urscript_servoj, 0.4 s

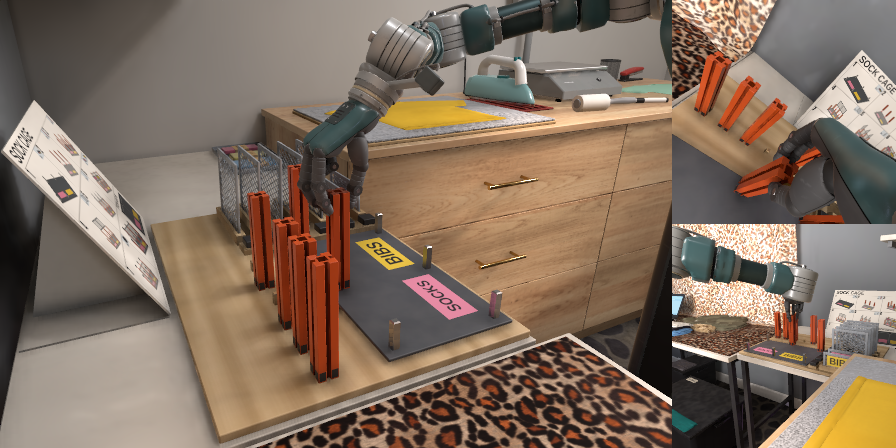R joints 69 42 -73 87 45 -67 53, 668 -180 161, 0 0 -100, 100 -10 0, 20, tips 15 28 124, 24 63 126, 6 63 125, -10 43 56, -22 42 51. Torso joints 667. Base. Camera 1011 380 401, -48 -79 -39, -85 52 -1
servoj([1.1980, 0.7400, -1.2760, 1.5133, 0.7895, -1.1710, 0.9283])
rq_move(201)
set_thumb([0.015, 0.028, 0.124])
set_index([0.024, 0.063, 0.126])
set_middle([0.006, 0.063, 0.125])
set_ring([-0.010, 0.043, 0.056])
set_little([-0.022, 0.042, 0.051])
set_torso([0.667])
set_base([0.000, 0.000, 0.0000])

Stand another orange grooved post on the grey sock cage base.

servoj([1.1875, 0.7382, -1.2773, 1.5092, 0.7816, -1.1611, 0.9316])
rq_move(236)
set_thumb([0.015, 0.027, 0.124])
set_index([0.024, 0.064, 0.126])
set_middle([0.006, 0.064, 0.125])
